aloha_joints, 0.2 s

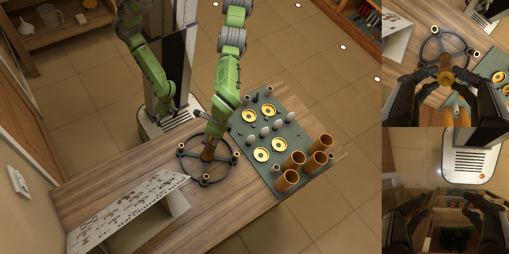R joints -9 -37 2 99 159 75 73, 172 -186 702, 0 0 -100, -8 100 0, 70, tips 18 -43 147, 18 43 147, -18 43 147, -18 -43 147. L joints -41 36 32 40 128 138 111, 506 -178 1049, -1 0 -100, -53 85 1, 25, tips 19 20 147, 18 -21 146, -18 -20 147, -18 20 146. Torso joints 826. Base. Camera 833 -576 2029, -36 31 -88, 53 84 8
[-0.719, 0.624, 0.552, 0.698, 2.230, 2.411, 1.936, 0.20, 0.019, 0.020, 0.147, 0.018, -0.021, 0.146, -0.018, -0.020, 0.147, -0.018, 0.020, 0.146, -0.150, -0.643, 0.033, 1.729, 2.768, 1.316, 1.272, 0.55, 0.018, -0.043, 0.147, 0.018, 0.043, 0.147, -0.018, 0.043, 0.147, -0.018, -0.043, 0.147, 0.826, 0.000, 0.000, 0.000]

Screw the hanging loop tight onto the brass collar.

[-0.719, 0.624, 0.552, 0.698, 2.230, 2.411, 1.936, 0.21, 0.018, 0.021, 0.147, 0.018, -0.022, 0.147, -0.018, -0.022, 0.147, -0.018, 0.022, 0.146, -0.150, -0.643, 0.033, 1.729, 2.768, 1.316, 1.272, 0.56, 0.018, -0.043, 0.147, 0.018, 0.043, 0.147, -0.018, 0.043, 0.147, -0.018, -0.043, 0.147, 0.826, 0.000, 0.000, 0.000]
